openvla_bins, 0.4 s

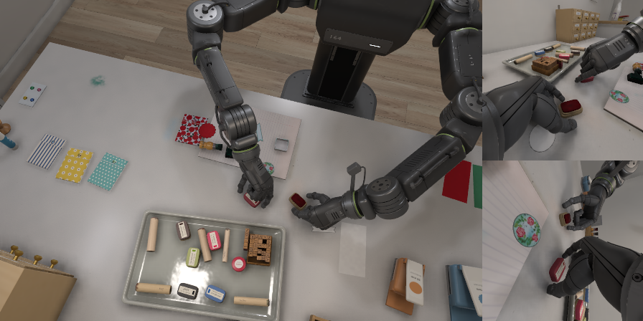R 28 92 823, -29 75 59, 82 52 -26, 38, tips 12 5 104, 13 75 105, 6 36 59, -9 34 52, -18 33 47. L 152 107 812, -43 -12 89, 74 -62 27, 26, tips 13 -12 105, 13 -65 106, 5 -36 59, -9 -34 52, -18 -33 47. Camera 797, -2 -42 -91

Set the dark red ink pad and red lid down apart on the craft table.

125 108 94 128 128 128 78 128 138 128 129 118 128 128 128 127 128 128 130 129 128 128 131 110 93 128 128 128 79 128 124 128 128 128 128 128 128 129 128 128 130 129 129 129
